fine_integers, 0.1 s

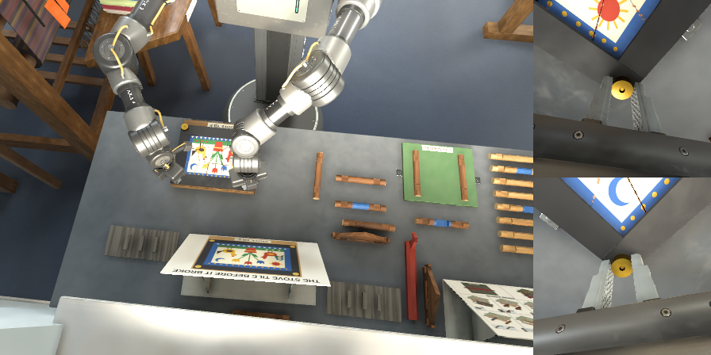R 621 -231 55, 0 0 -100, 46 89 0, 24. L 597 22 54, 0 0 -100, -47 88 0, 24. Base. Camera 976 147 1179, -35 -6 -94, -20 98 1
62052,-23082,5450,7495,30501,-25,2364,59713,2175,5440,7671,-30462,22,2404,0,0,0

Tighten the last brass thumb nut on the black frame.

62159,-23087,5431,5851,30838,-3,1606,59731,2175,5427,9277,-30011,19,1426,4,0,-3
